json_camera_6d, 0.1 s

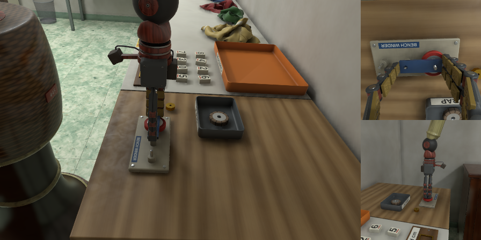R -65 5 620, -8 79 61, -2 -61 79, 84. Camera 1204, 6 -79 -61
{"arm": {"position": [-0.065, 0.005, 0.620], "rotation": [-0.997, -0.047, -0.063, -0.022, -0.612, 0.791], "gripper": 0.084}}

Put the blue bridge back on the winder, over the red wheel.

{"arm": {"position": [-0.065, 0.006, 0.621], "rotation": [-0.997, -0.045, -0.062, -0.021, -0.611, 0.791], "gripper": 0.093}}
